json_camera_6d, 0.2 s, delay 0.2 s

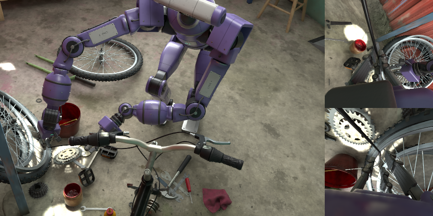R -601 173 1845, -34 56 76, -81 24 -54, 24. L -348 189 1707, -69 71 -16, -49 -62 -62, 0. Camera 1664, 10 -70 -71
{"right": {"position": [-0.601, 0.173, 1.845], "rotation": [0.479, 0.795, -0.372, -0.809, 0.237, -0.538], "gripper": 0.024}, "left": {"position": [-0.348, 0.189, 1.707], "rotation": [0.536, 0.344, -0.771, -0.489, -0.619, -0.615], "gripper": 0.000}}

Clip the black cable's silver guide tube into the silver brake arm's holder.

{"right": {"position": [-0.608, 0.183, 1.857], "rotation": [0.474, 0.798, -0.372, -0.808, 0.227, -0.544], "gripper": 0.024}, "left": {"position": [-0.347, 0.189, 1.706], "rotation": [0.537, 0.343, -0.771, -0.488, -0.619, -0.616], "gripper": 0.000}}
